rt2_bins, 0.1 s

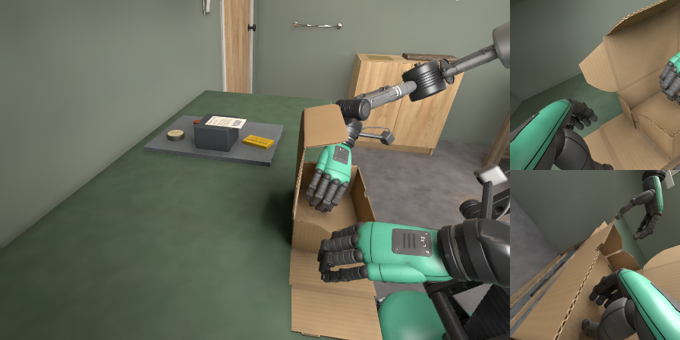R 513 -28 20, 30 -1 -95, 3 100 0, 30, tips 15 25 124, 21 69 125, 4 70 125, -13 70 121, -27 72 110. L 494 217 85, 17 -33 -93, -96 14 -23, 71, tips 15 -4 125, 21 -89 126, 4 -90 125, -12 -89 122, -27 -91 108. Base. Camera 620 532 425, 9 -85 -51, -99 -11 2

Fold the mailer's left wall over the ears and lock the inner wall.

0 128 128 128 128 128 128 157 128 128 128 128 128 128 128 128 128 128 128 128 128 128 128 121 137 119 135 114 130 68 128 128 128 128 128 128 128 128 128 128 128 128 128 128 128 128 128 128
